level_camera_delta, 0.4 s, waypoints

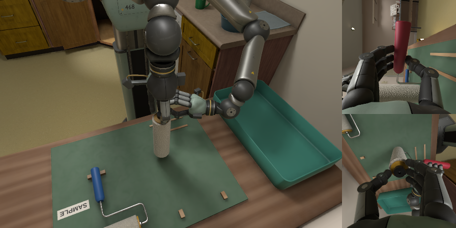R -12 437 402, -1 100 1, -22 -1 98, 31, tips 0 -26 145, 23 22 147, 0 23 147, -23 23 147. L 2 551 545, -100 5 9, 4 100 -1, 21, tips 0 21 144, 23 -17 146, 0 -17 146, -23 -18 146. Base. Camera 677, 2 74 67, 100 -3 0

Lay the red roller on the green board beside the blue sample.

R499501499499501500477t500507499i500492499m500493499r500493499 L500500500500500500485t500468483i500516494m500519492r500518493 B500500500
